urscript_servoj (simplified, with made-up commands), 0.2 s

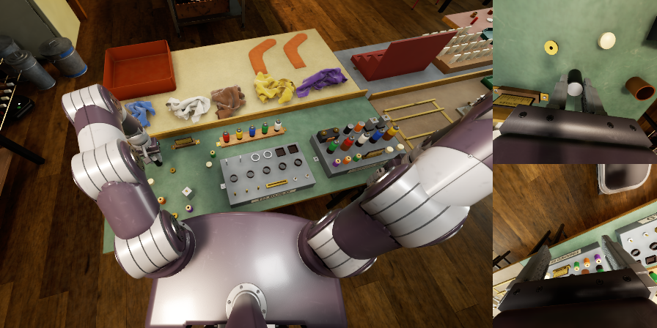R joints 53 18 17 116 0 28 -52, 264 -453 238, 1 -1 -100, 0 100 -1, 94. L joints 29 55 21 78 0 26 -13, 449 400 64, 0 0 -100, -27 96 0, 28. Torso joints 801. Base. Head 0 62. Camera 7 1 857, 47 0 -88, 0 -100 0
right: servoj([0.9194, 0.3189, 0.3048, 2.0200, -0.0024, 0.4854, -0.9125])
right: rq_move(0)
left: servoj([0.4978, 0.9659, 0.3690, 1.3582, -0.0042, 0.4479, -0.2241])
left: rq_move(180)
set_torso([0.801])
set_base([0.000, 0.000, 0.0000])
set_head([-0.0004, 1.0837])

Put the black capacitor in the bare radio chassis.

left: servoj([0.4454, 0.8897, 0.3883, 1.4287, -0.0030, 0.4375, -0.1721])
left: rq_move(207)
set_base([0.000, 0.000, -0.0001])
set_head([-0.0019, 1.0835])
